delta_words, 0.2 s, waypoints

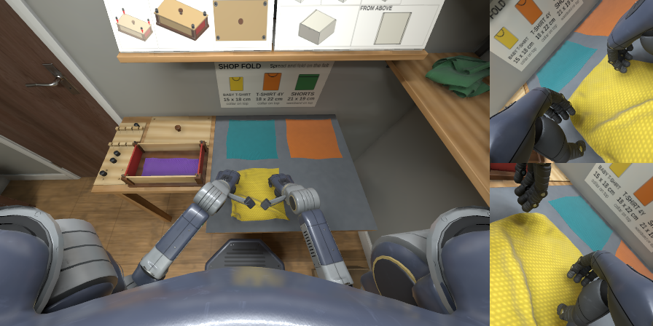R 123 694 262, 0 100 0, -25 0 97, 45, tips 15 17 125, 21 77 125, 4 77 125, -12 77 122, -28 79 109. L -46 656 260, 0 100 2, -26 2 -96, 45, tips 15 -17 124, 21 -77 125, 4 -77 126, -12 -77 121, -28 -80 109. Base. Head 0 60. Camera 725, 0 87 50, 100 0 0

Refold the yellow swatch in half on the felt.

R left 1 down 13 near 1 tipaway 0 open 1t500500500i500500500m500500500r500500500l500500500 L left 3 down 1 open 1t500500500i500500500m500500500r500500500l500500500 B500500500
